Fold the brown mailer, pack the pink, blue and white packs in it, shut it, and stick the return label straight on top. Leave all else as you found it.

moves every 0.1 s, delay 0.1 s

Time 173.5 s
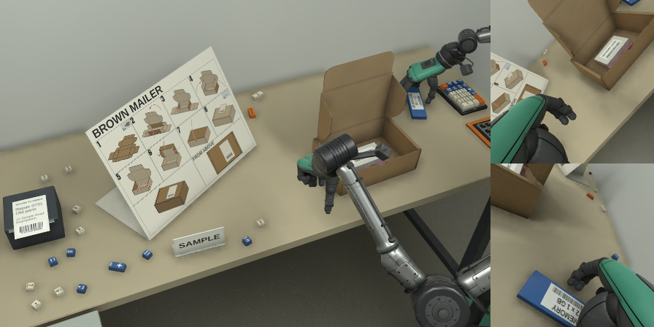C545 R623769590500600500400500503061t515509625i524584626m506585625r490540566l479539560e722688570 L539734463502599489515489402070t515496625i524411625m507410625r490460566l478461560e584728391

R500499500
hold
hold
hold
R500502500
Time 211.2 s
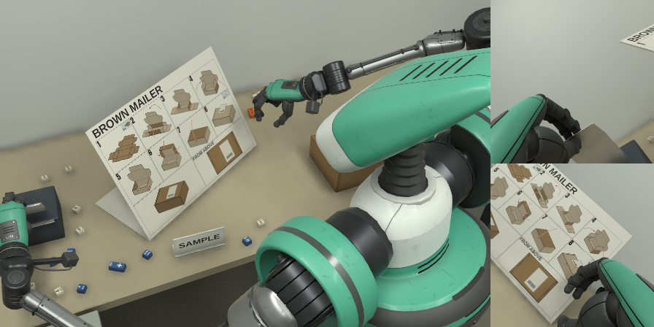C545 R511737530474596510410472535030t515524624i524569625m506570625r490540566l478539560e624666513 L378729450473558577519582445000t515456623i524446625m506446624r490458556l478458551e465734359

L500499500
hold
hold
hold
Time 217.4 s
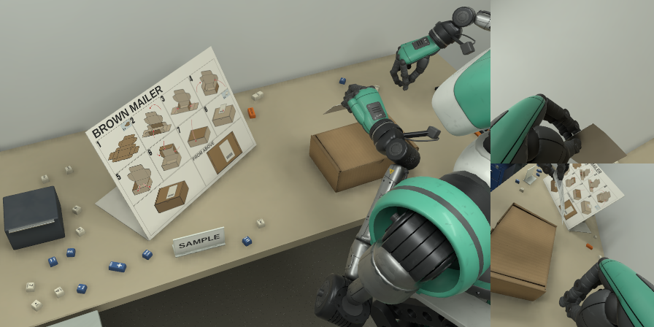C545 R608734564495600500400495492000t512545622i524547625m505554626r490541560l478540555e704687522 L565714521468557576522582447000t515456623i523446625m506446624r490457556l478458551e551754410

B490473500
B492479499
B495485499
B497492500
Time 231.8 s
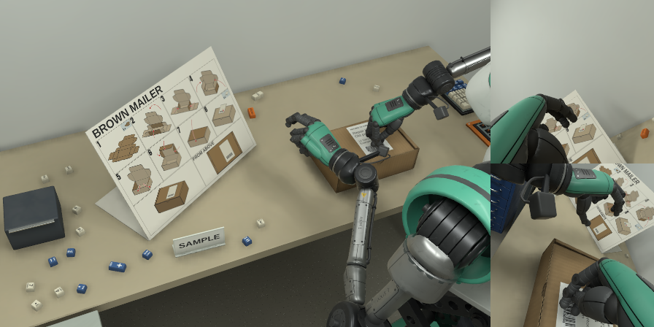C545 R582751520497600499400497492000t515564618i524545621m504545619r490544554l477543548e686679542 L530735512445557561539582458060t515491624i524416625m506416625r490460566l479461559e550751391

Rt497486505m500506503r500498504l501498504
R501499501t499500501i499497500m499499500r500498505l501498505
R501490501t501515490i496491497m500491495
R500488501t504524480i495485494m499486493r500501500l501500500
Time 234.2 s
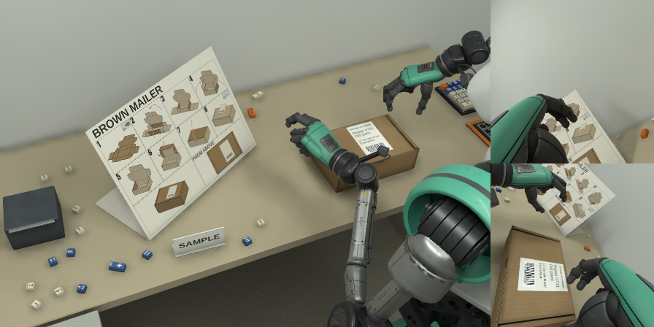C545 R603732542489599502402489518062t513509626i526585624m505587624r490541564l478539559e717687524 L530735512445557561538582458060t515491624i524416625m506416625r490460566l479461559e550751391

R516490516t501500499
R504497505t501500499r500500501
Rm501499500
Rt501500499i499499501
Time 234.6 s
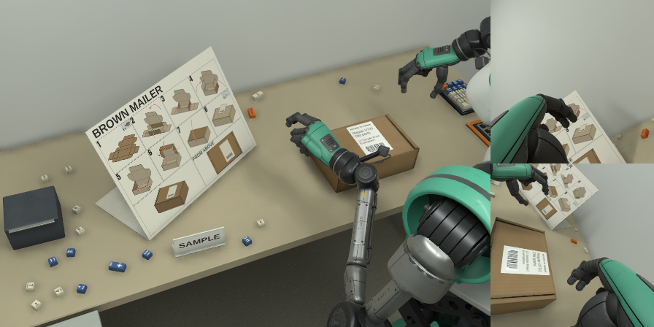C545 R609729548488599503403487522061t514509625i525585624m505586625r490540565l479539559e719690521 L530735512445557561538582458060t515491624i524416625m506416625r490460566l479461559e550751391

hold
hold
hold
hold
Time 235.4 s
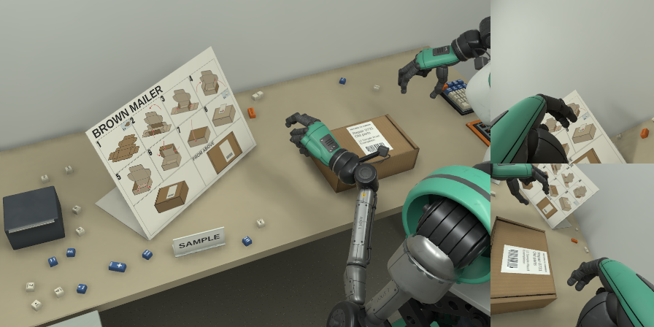C545 R609729548488599503403488522060t515509624i524584625m506585625r490540566l479539559e719690521 L530735512445557561539582458060t515491624i524416625m506416625r490460566l479461559e550751391

hold
hold
hold
hold
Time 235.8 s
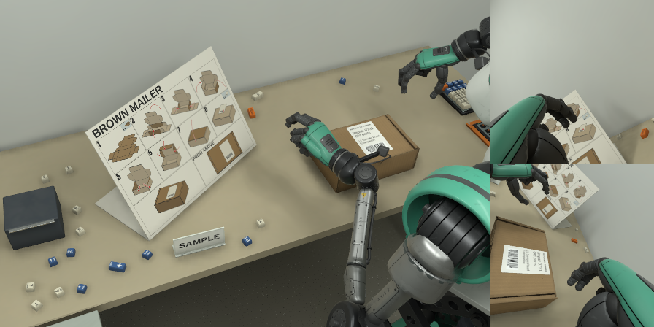C545 R609729548488599503403488522060t515509624i524584625m506585625r490540566l479539559e719690521 L530735512445557561539582458060t515491624i524416625m506416625r490460566l479461559e550751391

done
